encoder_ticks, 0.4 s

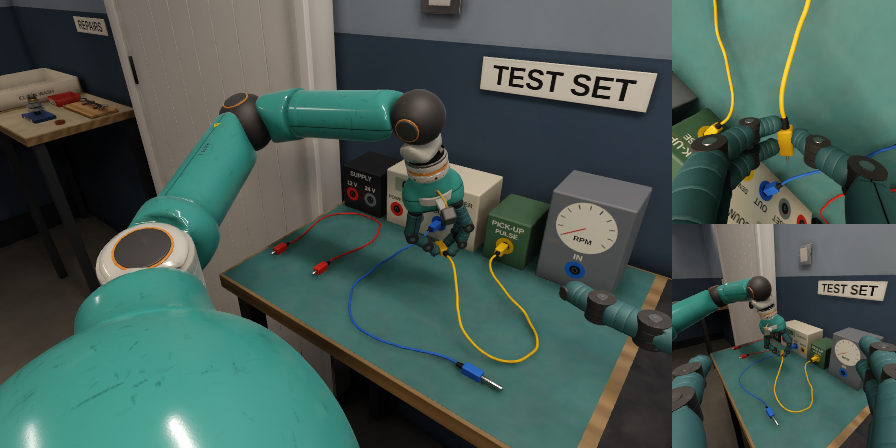R joints 43 66 40 137 117 -57 85, 384 -174 284, 40 91 -7, 92 -40 3, 126, tips 0 -75 146, 12 74 147, -12 74 147. L joints 124 72 -70 115 94 -90 39, 517 154 94, 27 -3 -96, -81 53 -24, 7, tips 0 14 144, 12 -10 146, -12 -10 146. Torso joints 340. Base. Camera 16 -254 514, 50 70 -51, 80 -60 -5
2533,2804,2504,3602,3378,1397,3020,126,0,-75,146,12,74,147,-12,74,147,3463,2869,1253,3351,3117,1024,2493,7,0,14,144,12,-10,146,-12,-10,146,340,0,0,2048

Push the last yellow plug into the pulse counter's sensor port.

2533,2804,2504,3602,3378,1397,3020,126,0,-75,146,12,74,147,-12,74,147,3425,2841,1258,3144,3143,992,1953,0,0,-4,137,12,3,140,-12,5,139,340,0,0,2048
